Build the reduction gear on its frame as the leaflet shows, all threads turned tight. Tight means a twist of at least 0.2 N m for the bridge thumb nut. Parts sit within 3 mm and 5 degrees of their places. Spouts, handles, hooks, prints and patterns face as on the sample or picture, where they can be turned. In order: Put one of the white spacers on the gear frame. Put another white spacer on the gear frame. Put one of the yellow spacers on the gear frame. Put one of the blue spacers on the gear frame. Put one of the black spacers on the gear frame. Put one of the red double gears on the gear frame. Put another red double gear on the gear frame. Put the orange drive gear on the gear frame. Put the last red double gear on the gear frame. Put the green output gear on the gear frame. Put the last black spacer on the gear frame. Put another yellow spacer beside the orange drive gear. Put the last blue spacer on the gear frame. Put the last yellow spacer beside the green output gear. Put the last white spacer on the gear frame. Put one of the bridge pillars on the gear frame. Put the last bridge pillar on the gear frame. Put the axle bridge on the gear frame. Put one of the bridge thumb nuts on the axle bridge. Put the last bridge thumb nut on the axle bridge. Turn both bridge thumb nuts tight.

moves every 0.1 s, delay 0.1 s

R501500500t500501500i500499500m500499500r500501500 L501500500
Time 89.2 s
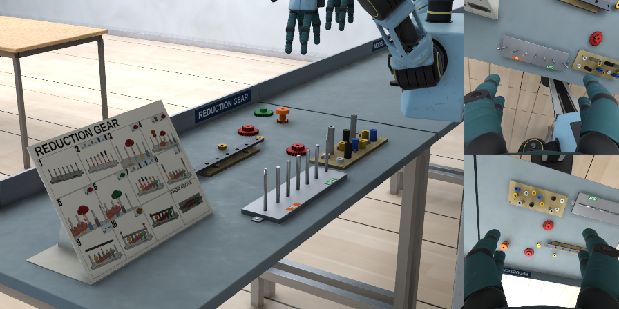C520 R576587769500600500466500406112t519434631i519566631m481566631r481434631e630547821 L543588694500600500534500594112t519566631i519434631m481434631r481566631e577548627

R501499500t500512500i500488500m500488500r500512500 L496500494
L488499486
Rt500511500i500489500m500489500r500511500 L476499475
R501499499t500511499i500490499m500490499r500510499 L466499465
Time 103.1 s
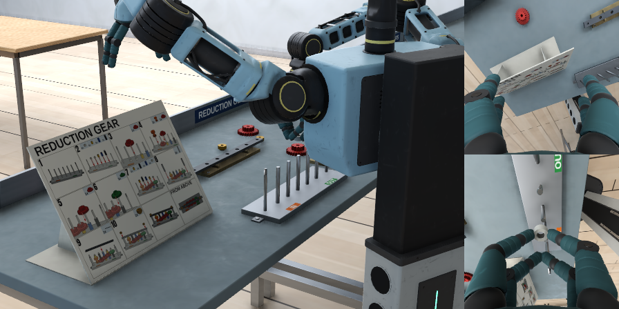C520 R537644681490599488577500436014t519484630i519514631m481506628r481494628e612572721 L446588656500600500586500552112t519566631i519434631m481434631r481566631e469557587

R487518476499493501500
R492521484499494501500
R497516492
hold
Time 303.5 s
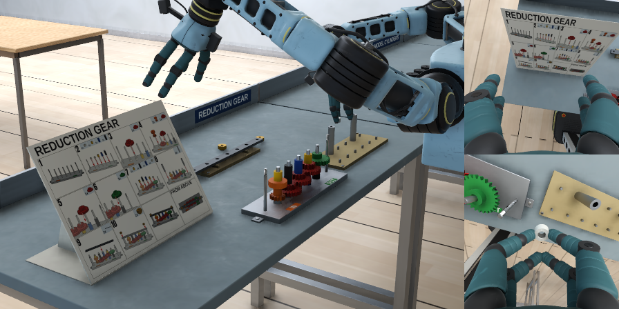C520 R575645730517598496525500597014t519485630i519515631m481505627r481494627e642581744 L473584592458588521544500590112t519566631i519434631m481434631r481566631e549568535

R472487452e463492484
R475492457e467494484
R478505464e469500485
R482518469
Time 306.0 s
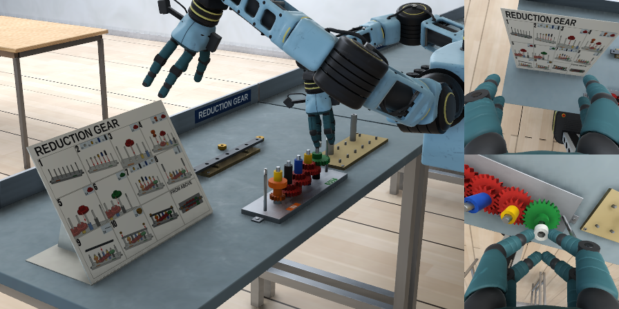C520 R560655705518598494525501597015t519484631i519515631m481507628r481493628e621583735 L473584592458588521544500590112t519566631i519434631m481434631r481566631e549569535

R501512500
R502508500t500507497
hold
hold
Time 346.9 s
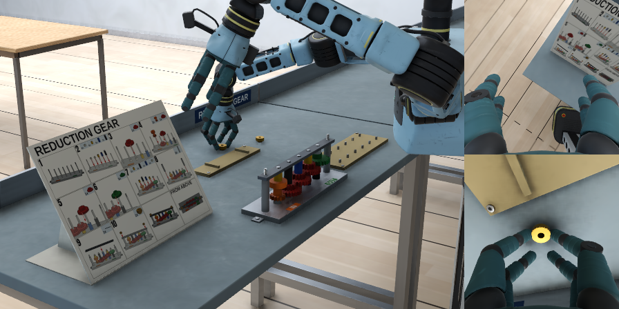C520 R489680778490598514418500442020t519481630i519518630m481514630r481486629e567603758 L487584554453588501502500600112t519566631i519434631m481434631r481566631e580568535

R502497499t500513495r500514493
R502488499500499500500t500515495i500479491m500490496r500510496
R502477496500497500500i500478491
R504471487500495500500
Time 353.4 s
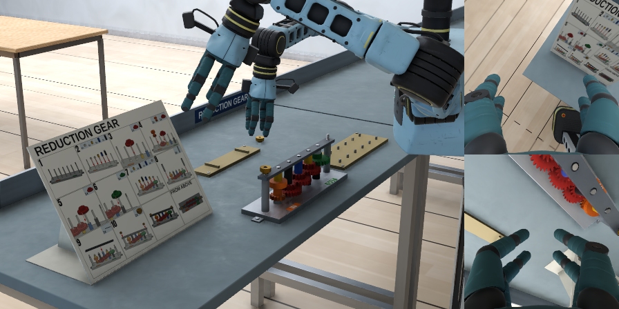C520 R516643698488599497514498401033t519475631i519525631m481525631r481475631e570583760 L487584554453588501502500600112t519566631i519434631m481434631r481566631e580568535

R503502565501492498500
R503501566501492498500
R503501566502492498500
R503501566502492498500
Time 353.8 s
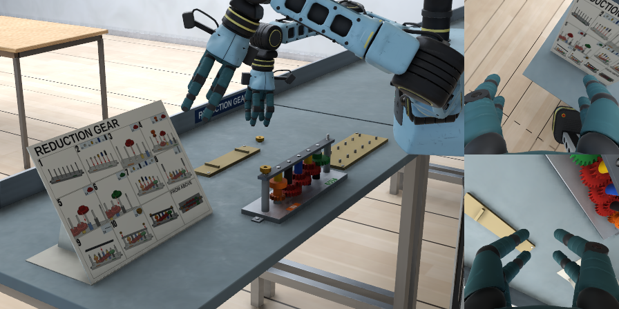C520 R516643721491600496524498403033t519476631i519525631m481525631r481475631e583586770 L487584554453588501502500600112t519566631i519434631m481434631r481566631e580568535

R502502565502492498500
R502502565502492498500e520504509
R502501565502492498500e518502507
R503501566502492499500e513501505
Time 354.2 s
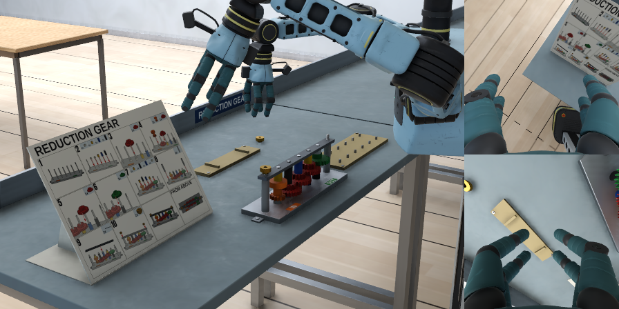C520 R517644744494600496534499406033t519476631i519525631m481525631r481475631e592589775 L487584554453588501502500600112t519566631i519434631m481434631r481566631e580568535

R503501565501492499500
R503501563502492499500
R502502558502492498500
R502505550502493499500
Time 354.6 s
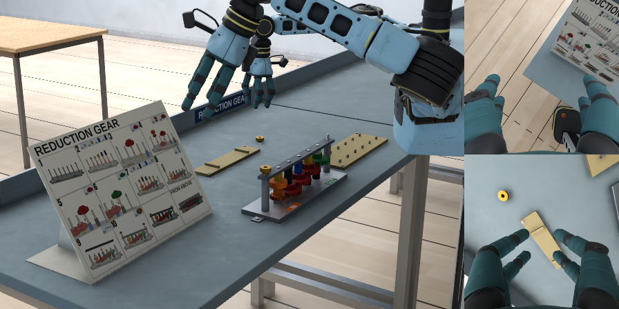C520 R518644767496600497543499410033t519476631i519525631m481525631r481475631e597589777 L487584555453588501502500600112t519566631i519434631m481434631r481566631e580568535

R502510541502495499500
R501518533502495499500
R501526527502495499500
R501539521502494499500
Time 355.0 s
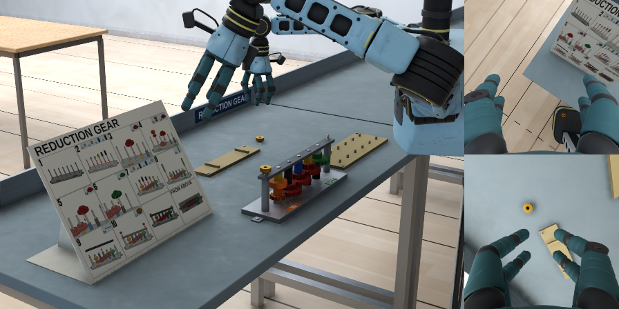C520 R518648783498600498550499413033t519476631i519525631m481525631r481475631e596591777 L487584555453588501502500600112t519566631i519434631m481434631r481566631e580568535

R501549515502494499500
R501549509502494499500e490512498
R501541504501495500500e492508498
R501524501
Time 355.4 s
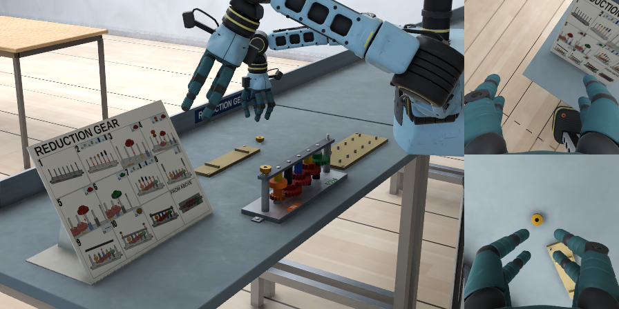C520 R518663790500600499556499417033t519476631i519525631m481525631r481475631e593595776 L487584555453588501502500600112t519566631i519434631m481434631r481566631e580568535

R502511500
hold
hold
hold
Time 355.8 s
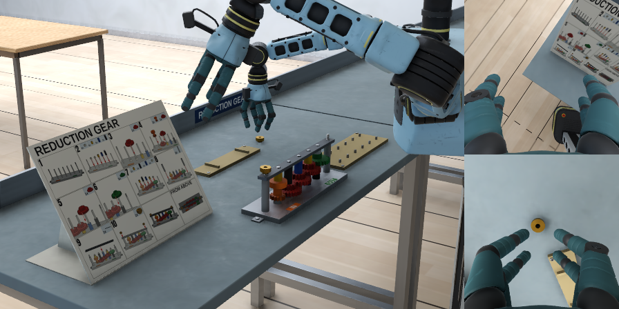C520 R519670790500600499558500419033t519476631i519525631m481525631r481475631e592596775 L487584555453588501502500600112t519566631i519434631m481434631r481566631e580568535

hold
hold
hold
R500499499
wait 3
R500507501
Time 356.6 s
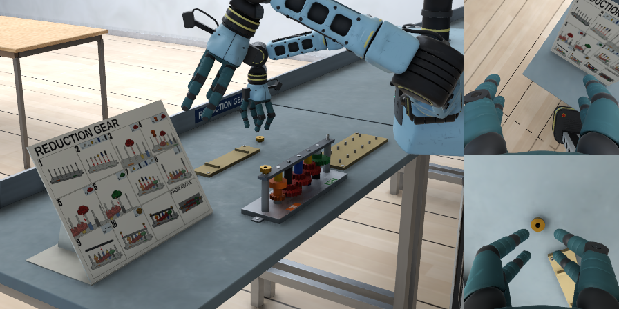C520 R518670790500600499558500419033t519476631i519525631m481525631r481475631e592596775 L487584555453588501502500600112t519566631i519434631m481434631r481566631e580568535

R498516502
R497522503501499500500
R498523503
R499519502
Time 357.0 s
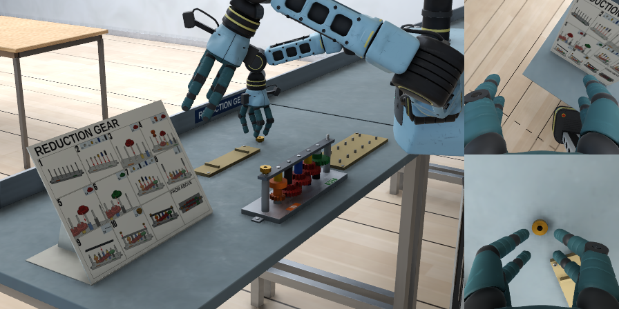C520 R517675791500600500559500419033t519476631i519525631m481525631r481475631e590598774 L487584555453588501502500600112t519566631i519434631m481434631r481566631e580568535

R500514500500500500500
R502508500
hold
hold
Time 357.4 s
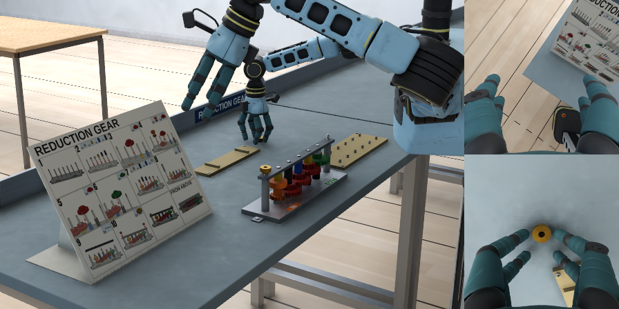C520 R517680791500600500559500419033t519476631i519525631m481525631r481475631e588600773 L487584555453588501502500600112t519566631i519434631m481434631r481566631e580568535

hold
R500501499t500505500i500495500m500495500r500505500
R500502499t500501500i500498500m500498500r500502500
R500502499t500505499i500490498m500490498r500510498
Rt500504500i500496500m500496500r500504500
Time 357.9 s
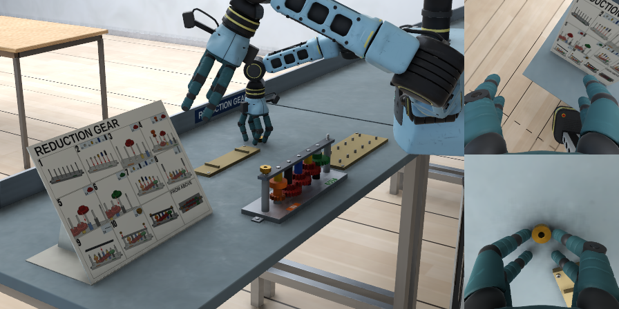C520 R517681791500600500559500419028t519478631i519522631m481522631r481478631e587601773 L487584555453588501502500600112t519566631i519434631m481434631r481566631e580568535

Ri500496501m500496501r500504501
Rt500498501i500502501m500498501r500503501
Rt499500500i500498500m500499500r500501500
Rt500506498i500489496m500491496r500509496
